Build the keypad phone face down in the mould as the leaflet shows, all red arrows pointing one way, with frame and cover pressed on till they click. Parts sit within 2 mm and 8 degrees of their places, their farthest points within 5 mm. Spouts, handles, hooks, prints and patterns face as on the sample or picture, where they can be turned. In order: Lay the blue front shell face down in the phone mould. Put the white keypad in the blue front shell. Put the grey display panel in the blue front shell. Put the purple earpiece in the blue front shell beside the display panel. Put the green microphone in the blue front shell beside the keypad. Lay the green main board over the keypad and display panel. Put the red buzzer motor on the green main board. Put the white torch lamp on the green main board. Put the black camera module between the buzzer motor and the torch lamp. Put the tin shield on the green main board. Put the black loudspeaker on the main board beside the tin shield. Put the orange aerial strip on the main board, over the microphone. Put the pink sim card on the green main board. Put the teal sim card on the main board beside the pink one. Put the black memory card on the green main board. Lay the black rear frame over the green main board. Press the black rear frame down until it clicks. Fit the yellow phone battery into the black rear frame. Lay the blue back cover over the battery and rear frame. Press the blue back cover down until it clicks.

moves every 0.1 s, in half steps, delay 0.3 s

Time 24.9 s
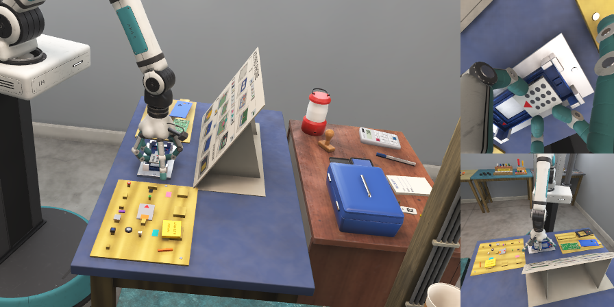C531 R470693553500600500400500500043t500469633i604466636m517523633r483523633l392465634e416546572

R497506499
hold
hold
R498500501502502499500
hold
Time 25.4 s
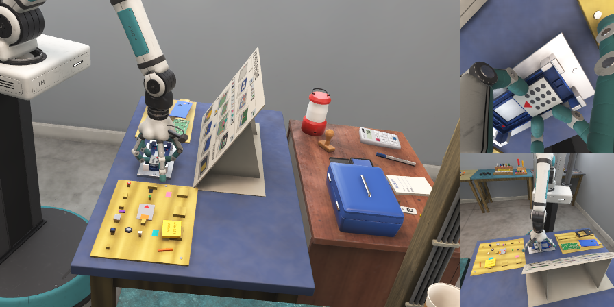C531 R470694553499600501400499501043t500469633i604466636m517523633r483523633l392465634e417547572

hold
hold
Rt500501500m500499500r499499500
Rt500499500m500499500r500499500
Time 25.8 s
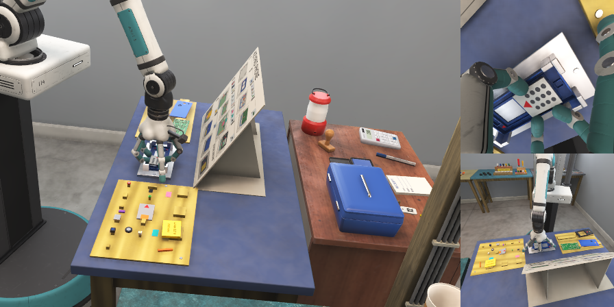C531 R470695553499600502400499502043t500469633i604466636m517523633r483523633l392465634e417547572

Rt500499501m500501500r500501500
Rt500499500m501501500r500501500
Rt500499501m501502500r499502500
Rt500499502
Rt500499502m501501500
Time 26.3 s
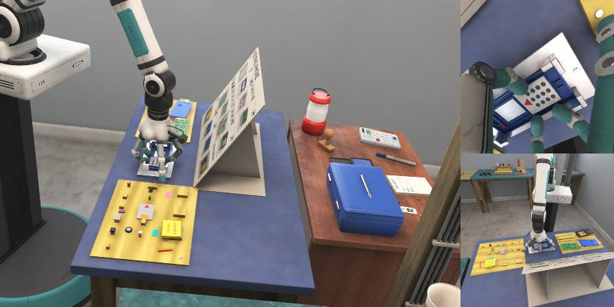C531 R470695553500600502400499502043t500468633i604466636m517523633r483523633l392465634e417547572

hold
Rt500498501
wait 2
R498482494500496500500t500498500
R498466482500492500500t500499499
R499464449499476498500i503499498m501502501r498502501l498499498
R500474420501456496500t500503499i509497493m499498500r501498500l495499495
